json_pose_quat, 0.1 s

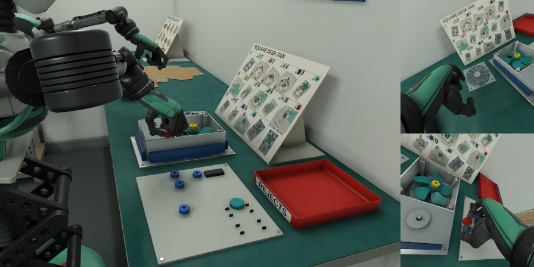R 440 -134 83, -1 1 -100, 96 -28 -1, 8, tips 18 30 107, 18 62 108, 6 44 63, -10 42 56, -22 42 51. L 466 244 169, -4 -29 -96, -100 10 1, 30, tips 16 -16 107, 16 -78 108, 6 -43 74, -10 -40 66, -22 -39 59. Base. Camera 288 -856 433, 29 86 -42, 95 -31 2
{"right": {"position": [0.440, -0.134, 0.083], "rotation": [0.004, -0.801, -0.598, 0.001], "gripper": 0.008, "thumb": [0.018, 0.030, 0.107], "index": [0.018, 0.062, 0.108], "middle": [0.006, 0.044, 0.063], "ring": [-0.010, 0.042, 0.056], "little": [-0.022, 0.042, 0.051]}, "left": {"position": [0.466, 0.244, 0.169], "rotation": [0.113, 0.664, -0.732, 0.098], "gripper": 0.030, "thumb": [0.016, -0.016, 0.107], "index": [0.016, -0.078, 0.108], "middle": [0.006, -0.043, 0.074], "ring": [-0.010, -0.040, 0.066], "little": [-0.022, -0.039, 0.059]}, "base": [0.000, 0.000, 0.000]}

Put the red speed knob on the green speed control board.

{"right": {"position": [0.431, -0.073, 0.094], "rotation": [0.006, -0.801, -0.599, 0.001], "gripper": 0.000, "thumb": [0.018, 0.034, 0.105], "index": [0.019, 0.056, 0.105], "little": [-0.021, 0.042, 0.051]}, "left": {"rotation": [0.114, 0.664, -0.732, 0.098], "gripper": 0.031, "thumb": [0.016, -0.015, 0.107], "index": [0.016, -0.079, 0.108], "ring": [-0.010, -0.040, 0.065], "little": [-0.021, -0.039, 0.059]}}
